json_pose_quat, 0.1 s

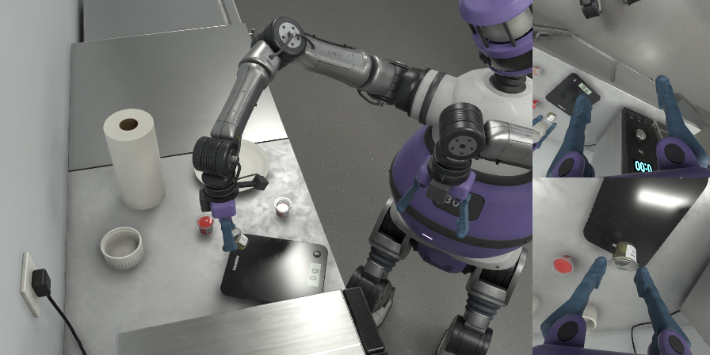R 590 -374 112, 6 13 -99, 78 61 12, 45. L 445 -10 259, 0 0 -100, 0 100 0, 100. Camera 1167 77 1050, -59 -36 -72, -53 85 0
{"right": {"position": [0.590, -0.374, 0.112], "rotation": [0.002, -0.433, -0.899, -0.069], "gripper": 0.045}, "left": {"position": [0.445, -0.010, 0.259], "rotation": [0.000, 0.000, -1.000, 0.000], "gripper": 0.100}}

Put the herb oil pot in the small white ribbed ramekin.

{"right": {"position": [0.606, -0.408, 0.111], "rotation": [-0.064, -0.400, -0.913, -0.042], "gripper": 0.042}}
